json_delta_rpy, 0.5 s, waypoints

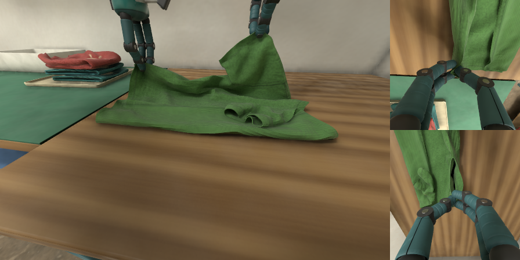R 511 -128 151, 0 0 -100, 99 -15 0, 0, tips 0 -5 146, 12 2 145, -12 5 147. L 551 133 80, -1 1 -100, -99 14 1, 0, tips 0 7 146, 12 -5 147, -12 -5 146. Base. Head 0 36. Camera 185 0 136, 81 0 -58, 0 -100 0

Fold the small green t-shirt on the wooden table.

{"right": {"position": {"x": 0.6, "y": -1.1, "z": 3.9}, "thumb": {"thumb_x": 0.0, "thumb_y": 28.6, "thumb_z": -18.3}, "index": {"index_x": 0.0, "index_y": -19.0, "index_z": -10.8}, "middle": {"middle_x": 0.0, "middle_y": -22.0, "middle_z": -12.1}}, "left": {"position": {"x": 1.0, "y": 2.0, "z": 3.0}, "thumb": {"thumb_x": 0.0, "thumb_y": -28.1, "thumb_z": -18.3}, "index": {"index_x": 0.0, "index_y": 21.5, "index_z": -12.0}, "middle": {"middle_x": 0.0, "middle_y": 21.0, "middle_z": -11.5}}, "base": {"forward": -0.1, "left": 0.1, "turn_left": 0.0}, "head": {"pan": 0.1, "tilt": -0.1}}
